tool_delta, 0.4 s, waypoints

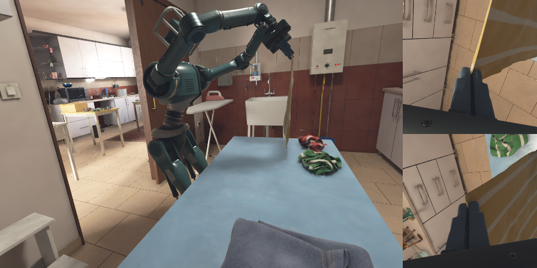R 371 -86 876, 55 80 -24, -74 60 31, 2. L 476 -90 1111, 56 79 -24, -73 61 32, 2. Base. Camera 1172, -2 25 97, 100 8 0

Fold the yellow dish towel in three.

R501494505501500500498 L499493504501499501498 B500500500
